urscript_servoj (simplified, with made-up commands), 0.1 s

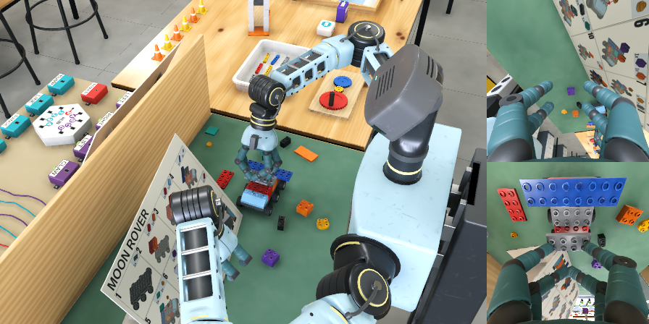R joints 100 61 -99 124 -77 70 62, 396 -129 1011, 1 34 -94, -100 2 -1, 42, tips 18 -28 131, 19 31 132, -19 5 125, -19 -6 125. L joints 123 70 -104 131 -59 86 41, 331 184 1095, -8 -25 -97, 95 -32 0, 43, tips 19 30 131, 19 -29 131, -19 -30 131, -19 30 131. Torso joints 717. Base. Camera 39 718 1973, 29 -64 -71, -92 -39 -3
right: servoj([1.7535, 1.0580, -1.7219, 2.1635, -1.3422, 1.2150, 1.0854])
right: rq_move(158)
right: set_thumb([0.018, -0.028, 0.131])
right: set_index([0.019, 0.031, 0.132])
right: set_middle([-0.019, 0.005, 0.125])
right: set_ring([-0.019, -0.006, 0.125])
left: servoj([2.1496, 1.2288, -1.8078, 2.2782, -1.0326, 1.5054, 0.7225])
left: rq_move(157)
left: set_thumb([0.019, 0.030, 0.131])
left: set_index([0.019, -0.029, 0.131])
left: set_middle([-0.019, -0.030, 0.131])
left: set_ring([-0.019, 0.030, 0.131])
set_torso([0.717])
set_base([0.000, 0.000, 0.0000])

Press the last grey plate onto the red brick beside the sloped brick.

right: servoj([1.7246, 1.0538, -1.7392, 2.1805, -1.3750, 1.1824, 1.1097])
right: rq_move(192)
right: set_thumb([0.018, 0.000, 0.120])
right: set_index([0.019, -0.011, 0.113])
right: set_middle([-0.019, -0.010, 0.117])
right: set_ring([-0.019, 0.009, 0.117])
left: rq_move(156)
left: set_middle([-0.019, -0.029, 0.131])
left: set_ring([-0.019, 0.031, 0.131])
set_base([0.000, 0.000, -0.0001])
